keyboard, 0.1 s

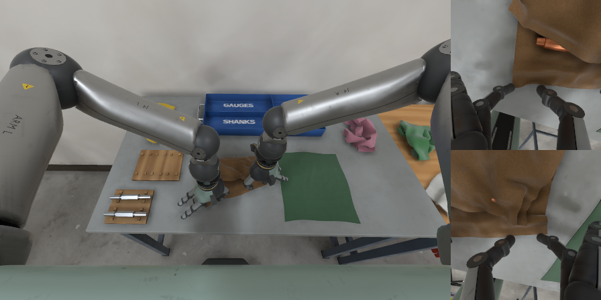R 119 637 303, -2 100 -1, 93 2 37, 36, tips 0 -28 145, 23 101 131, 0 26 147, -23 101 130. L -46 637 240, 2 100 0, 94 -2 33, 36, tips 0 28 145, 23 -103 129, 0 -26 146, -23 -101 130. Base. Head 0 54. Camera 666, 0 81 58, 100 0 0

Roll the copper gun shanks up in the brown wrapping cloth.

R> d1 w3 L> f1 w1
